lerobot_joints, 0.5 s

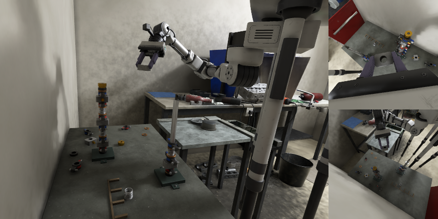R joints 53 87 -61 122 -58 75 -24, 599 177 1155, -8 70 -71, 99 12 1, 47. Torso joints 669. Base. Camera 159 811 1167, 45 -86 -25, -88 -48 8
{"j1.pos": 53.3, "j2.pos": 86.9, "j3.pos": -61.0, "j4.pos": 121.9, "j5.pos": -58.0, "j6.pos": 75.0, "j7.pos": -24.4, "grip.pos": 43, "t1.pos": 669.3, "forward.pos": 0.0, "left.pos": 0.0, "turn_left.pos": 0.0}

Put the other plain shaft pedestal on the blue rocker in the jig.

{"j1.pos": 49.8, "j2.pos": 82.7, "j3.pos": -59.5, "j4.pos": 129.3, "j5.pos": -49.9, "j6.pos": 80.8, "j7.pos": -33.0, "grip.pos": 34, "t1.pos": 669.4, "forward.pos": -0.2, "left.pos": 0.0, "turn_left.pos": 0.0}
